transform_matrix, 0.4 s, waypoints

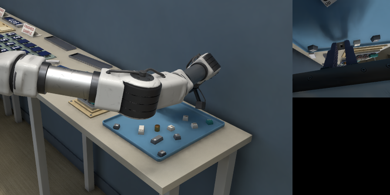R 793 117 29, -32 56 -76, -87 -50 0, 17. Base. Camera 225 -798 593, 43 78 -45, 88 -47 3
matrix: 0.377 -0.868 -0.323 0.793 -0.660 -0.497 0.563 0.117 -0.649 0.001 -0.761 0.029; gripper: 0.017
base: 0.000 0.000 0.000

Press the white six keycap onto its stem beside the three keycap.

matrix: 0.378 -0.867 -0.323 0.793 -0.662 -0.498 0.560 0.118 -0.647 0.002 -0.763 0.023; gripper: 0.027
